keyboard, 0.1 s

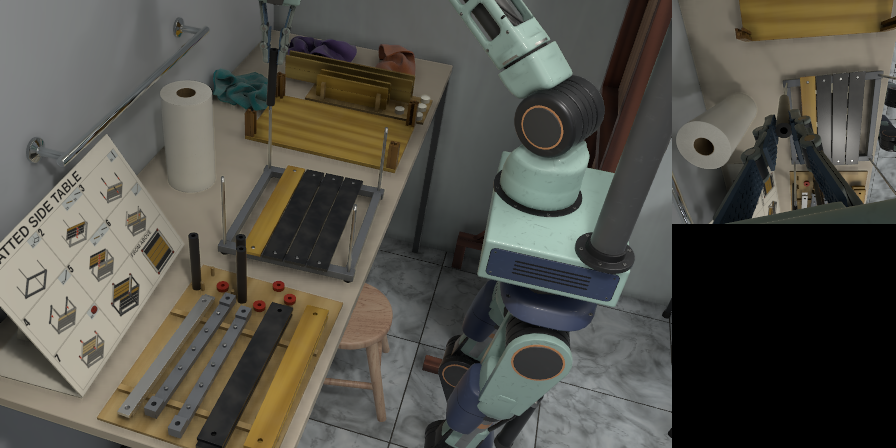R -85 726 1465, -5 100 0, 99 5 -9, 17. Camera 1049, 4 63 78, 100 -7 0

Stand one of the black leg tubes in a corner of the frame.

> f3 x5
